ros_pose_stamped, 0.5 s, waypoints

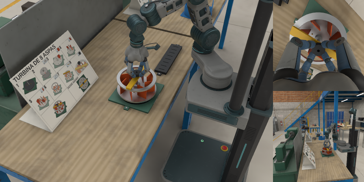R 418 161 142, 0 0 -100, 18 98 0, 30, tips 0 -25 156, 24 0 156, 0 24 157, -25 0 157. Base. Camera -61 1186 1070, 31 -66 -68, -91 -42 -1
pose: {position: {x: 0.4177, y: 0.1605, z: 0.1420}, orientation: {x: 0.092, y: 0.996, z: 0.002, w: 0.002}}
gripper: {position: 0.0299}
thumb: {thumb_x: 0.0000, thumb_y: -0.0245, thumb_z: 0.1562}
index: {index_x: 0.0244, index_y: 0.0000, index_z: 0.1564}
middle: {middle_x: 0.0000, middle_y: 0.0244, middle_z: 0.1571}
ring: {ring_x: -0.0246, ring_y: 0.0000, ring_z: 0.1570}
base: {forward: 0.0000, left: 0.0000, turn_left: 0.000}

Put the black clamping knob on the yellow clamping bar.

pose: {position: {x: 0.4178, y: 0.1603, z: 0.1404}, orientation: {x: 0.631, y: 0.776, z: 0.001, w: -0.003}}
gripper: {position: 0.0150}
thumb: {thumb_x: 0.0000, thumb_y: 0.0023, thumb_z: 0.1413}
index: {index_x: -0.0136, index_y: 0.0010, index_z: 0.1304}
middle: {middle_x: 0.0020, middle_y: -0.0176, middle_z: 0.1271}
ring: {ring_x: 0.0163, ring_y: 0.0010, ring_z: 0.1282}
base: {forward: 0.0001, left: 0.0000, turn_left: 0.000}
